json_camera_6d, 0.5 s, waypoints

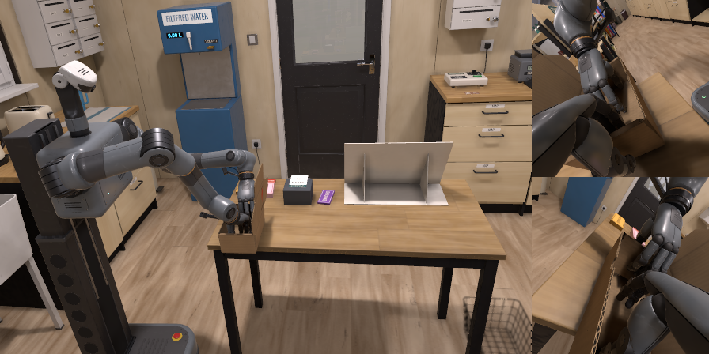R -104 233 1599, 9 89 45, 37 -45 81, 69, tips 16 3 123, 27 89 125, 6 87 124, -16 90 121. L -84 149 1702, 8 90 43, -3 -43 90, 39, tips 17 -20 123, 26 -73 124, 6 -78 124, -15 -79 121. Base. Camera 1725, -8 -89 -44
{"right": {"position": [-0.104, 0.233, 1.599], "rotation": [-0.924, -0.092, 0.371, 0.372, -0.445, 0.815], "gripper": 0.069, "thumb": [0.016, 0.003, 0.123], "index": [0.027, 0.089, 0.125], "middle": [0.006, 0.087, 0.124], "ring": [-0.016, 0.090, 0.121]}, "left": {"position": [-0.084, 0.149, 1.702], "rotation": [-0.996, 0.086, 0.014, -0.025, -0.433, 0.901], "gripper": 0.039, "thumb": [0.017, -0.020, 0.123], "index": [0.026, -0.073, 0.124], "middle": [0.006, -0.078, 0.124], "ring": [-0.015, -0.079, 0.121]}, "base": [0.000, 0.000, 0.000]}

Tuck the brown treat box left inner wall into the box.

{"right": {"position": [-0.107, 0.247, 1.604], "rotation": [-0.926, -0.098, 0.365, 0.370, -0.432, 0.822], "gripper": 0.069, "thumb": [0.017, 0.004, 0.124], "index": [0.028, 0.090, 0.125], "middle": [0.006, 0.088, 0.124], "ring": [-0.017, 0.090, 0.121]}, "left": {"position": [-0.081, 0.148, 1.710], "rotation": [-0.996, 0.084, 0.013, -0.025, -0.437, 0.899], "gripper": 0.028, "thumb": [0.017, -0.025, 0.123], "index": [0.026, -0.066, 0.124], "middle": [0.006, -0.073, 0.124], "ring": [-0.016, -0.078, 0.121]}, "base": [0.000, 0.000, 0.000]}
